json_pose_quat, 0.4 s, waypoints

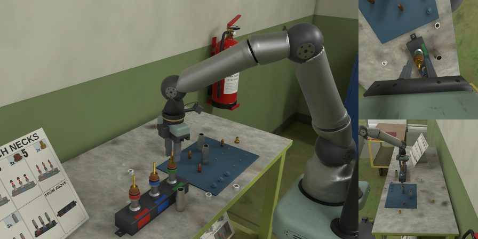R 440 305 970, 0 0 -100, -96 29 0, 33. Base. Camera -137 1035 1525, 55 -72 -42, -79 -61 2
{"arm": {"position": [0.440, 0.305, 0.970], "rotation": [0.000, -0.596, 0.803, 0.000], "gripper": 0.033}, "base": [0.000, 0.000, 0.000]}

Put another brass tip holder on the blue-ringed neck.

{"arm": {"position": [0.442, 0.231, 0.973], "rotation": [0.001, -0.779, 0.627, 0.000], "gripper": 0.027}}
